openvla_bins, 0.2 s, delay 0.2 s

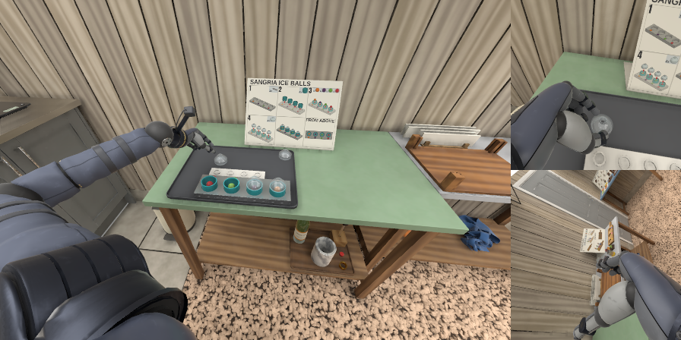R 502 0 30, 13 -70 70, 95 28 11, 96, tips 15 -12 123, 21 106 124, 4 106 125, -13 107 122, -28 104 102. L -166 -86 726, 62 44 65, 31 62 -72, 16, tips 15 -25 124, 15 -68 125, 7 -43 74, -10 -40 66, -21 -39 60. Base. Head 34 41. Camera 515, 0 -76 -65

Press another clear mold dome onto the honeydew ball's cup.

128 128 128 128 128 128 255 128 128 128 128 128 128 128 128 128 128 128 128 128 128 128 128 130 131 129 127 127 41 128 128 128 128 128 128 128 128 128 128 128 128 128 128 128 128 128 128 128 128
